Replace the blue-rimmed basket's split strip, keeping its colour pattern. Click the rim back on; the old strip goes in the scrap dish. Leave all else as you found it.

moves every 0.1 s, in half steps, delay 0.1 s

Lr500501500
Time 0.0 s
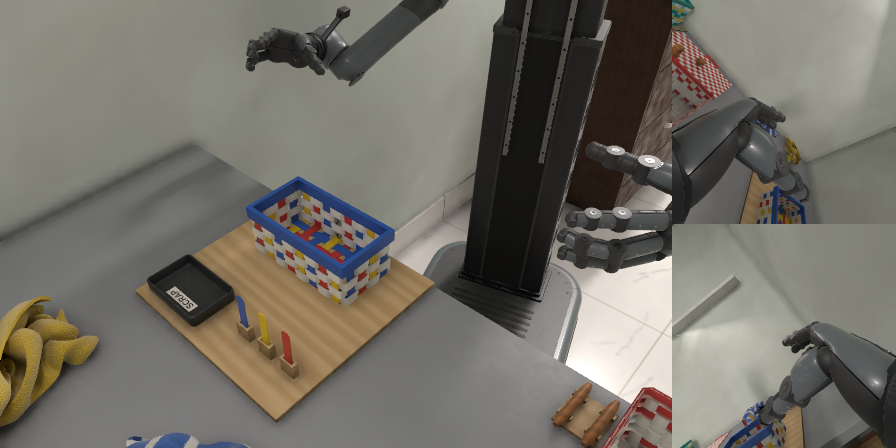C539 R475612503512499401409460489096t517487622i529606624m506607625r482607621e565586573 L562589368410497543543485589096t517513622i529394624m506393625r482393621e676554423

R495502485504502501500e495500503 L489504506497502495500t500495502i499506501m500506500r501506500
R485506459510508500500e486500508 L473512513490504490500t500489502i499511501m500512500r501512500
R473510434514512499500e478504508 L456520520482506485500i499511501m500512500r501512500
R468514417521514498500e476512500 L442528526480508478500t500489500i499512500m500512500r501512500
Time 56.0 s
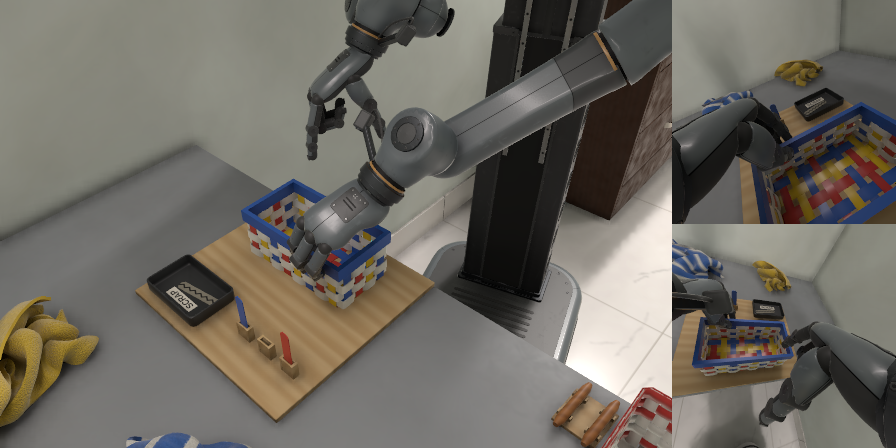C539 R499617445514597482402511481070t516487622i529605624m506544575r487540567e514602542 L489639402473594522575506566008t517461623i525437625m506438624r486440621e601556415

L517452485500500502500t500521501i502484500m500483501r499484500e523460474
L529440477501498506500t499520501i502482500m500482501e544460469
R502500500 L541436465504496511500t500517500i501485500m500485500r498483500
L553448455505494519500t500511500i501492500m500492500r499488500
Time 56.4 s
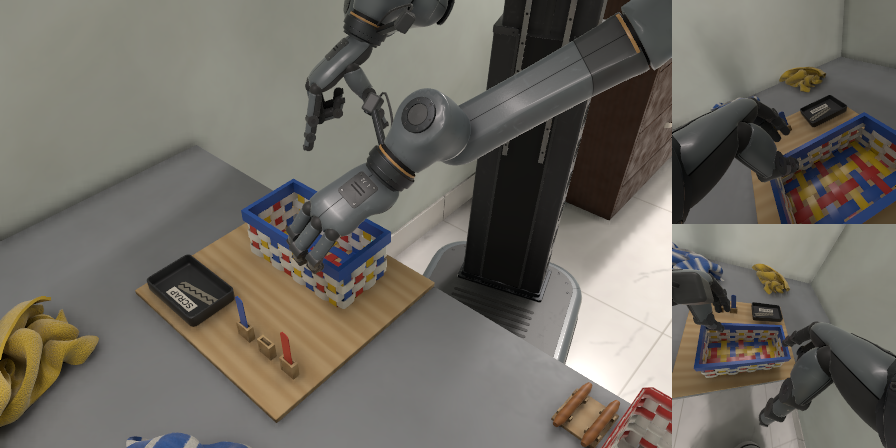C539 R499615445515597482402511482071t516487622i529605624m506544575r487540567e514601541 L493628398469593522574508567050t517484624i527418625m506418625r485424621e610548409

L558458448506494523500i500499500m500498500
L557464445508494524500
L549468452506494521500
L539478464505494517500
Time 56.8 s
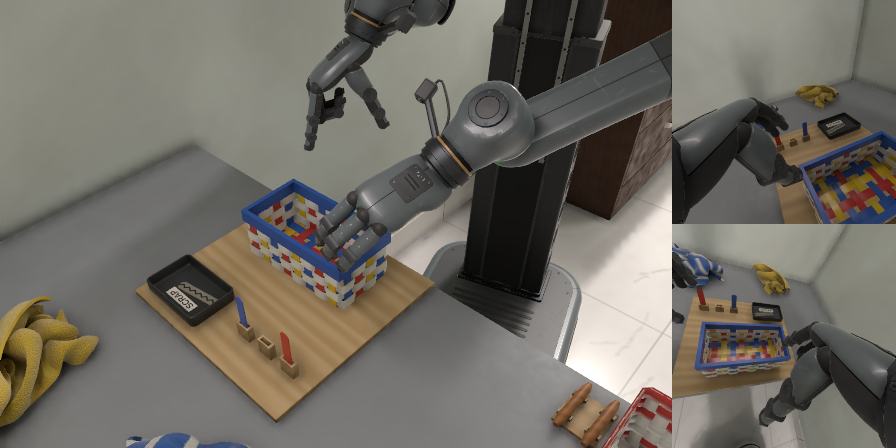C539 R499615445515597482402511481071t516487622i529605624m506544575r487540567e514601541 L504618386454585524568517571063t517493624i527414625m506414625r484414621e629553407

L524486478502496513500
L512494490
L502500498502500502500
hold
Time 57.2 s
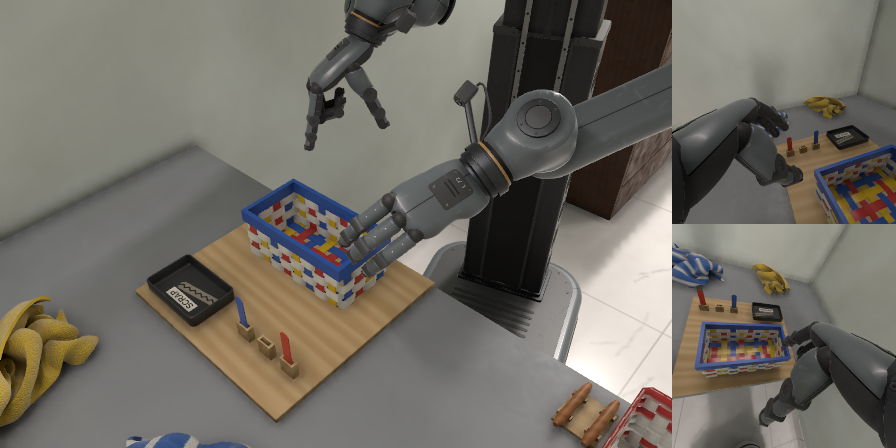C539 R499615445515597482402511481071t516487622i529605624m506544575r487540567e514601541 L509615383447581524565521573062t517493624i527414625m506414625r484414621e634556408

hold
L500500500
hold
hold
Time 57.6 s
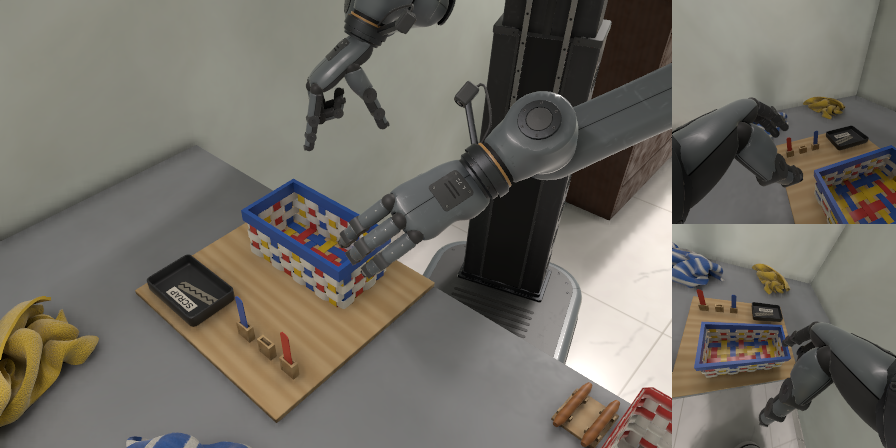C539 R499615445515597482402511481071t516487622i529605624m506544575r487540567e514601541 L509615383447581525565521573062t517493624i527414625m506414625r484414621e634557408

hold
hold
hold
hold
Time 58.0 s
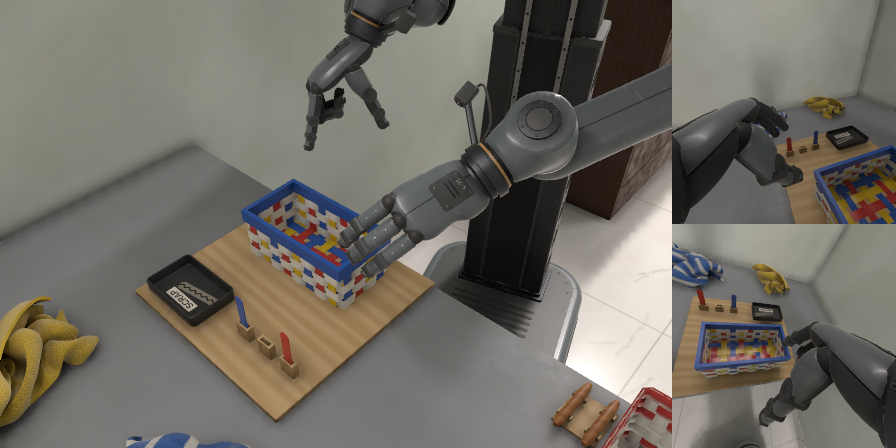C539 R499615445515597482402511481071t516487622i529605624m506544575r487540567e514601541 L509615383447581525565521573062t517493624i527414625m506414625r484414621e634557408

hold
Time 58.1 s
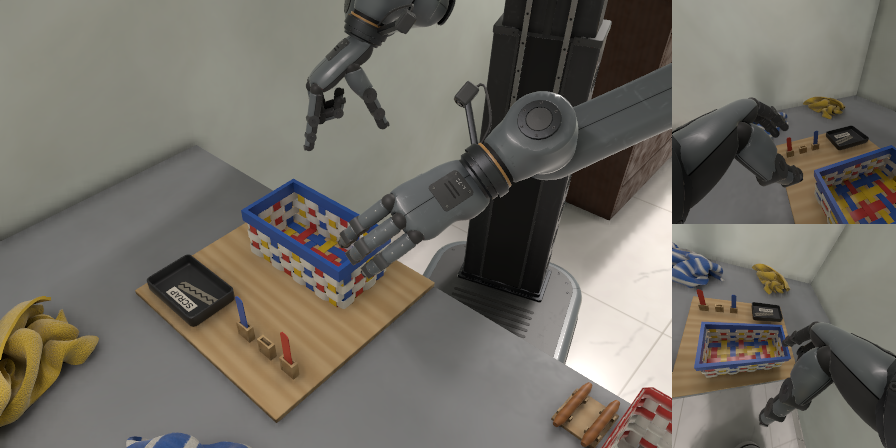C539 R499615445514597482402511481071t516487622i529605624m506544575r487540567e514601541 L509615383447581525565521573062t517493624i527414625m506414625r484414621e634557408

hold
hold
hold
hold
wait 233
done
